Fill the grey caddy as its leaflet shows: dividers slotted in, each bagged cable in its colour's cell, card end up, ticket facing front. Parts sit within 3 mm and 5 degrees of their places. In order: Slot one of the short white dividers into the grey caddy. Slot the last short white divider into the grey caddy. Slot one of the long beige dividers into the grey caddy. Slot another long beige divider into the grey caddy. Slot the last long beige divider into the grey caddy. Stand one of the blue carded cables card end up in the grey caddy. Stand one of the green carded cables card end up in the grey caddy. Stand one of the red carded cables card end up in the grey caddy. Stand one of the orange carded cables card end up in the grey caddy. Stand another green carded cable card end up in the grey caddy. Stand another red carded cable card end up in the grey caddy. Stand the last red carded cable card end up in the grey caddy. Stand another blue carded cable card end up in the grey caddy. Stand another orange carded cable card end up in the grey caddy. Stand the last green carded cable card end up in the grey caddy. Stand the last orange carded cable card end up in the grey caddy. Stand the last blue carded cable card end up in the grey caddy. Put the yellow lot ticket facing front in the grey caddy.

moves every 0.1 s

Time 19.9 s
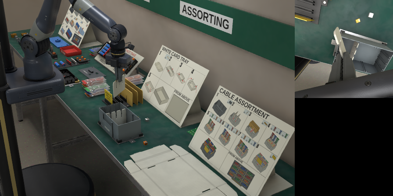C525 R468693702500600502588501452002e406584731

R505497464499519500500
R504499464499518501500
R505503463499518501500
R506508462499519500500
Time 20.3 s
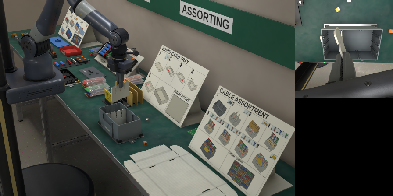C525 R470694686500600501571501429002e409588723

R507515463499518500500
R506520466499517500500
R504523477499514500500
R501522489499509500500
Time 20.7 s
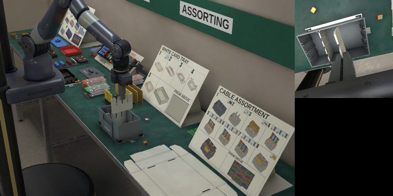C525 R472703673500600501552501415002e414596714

R500513497499504500500
hold
hold
hold
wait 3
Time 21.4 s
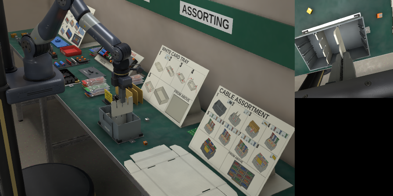C525 R472705673500600500550500414002e416598713

hold
R499505501500501499500
R498510502
R498512501
R499512500
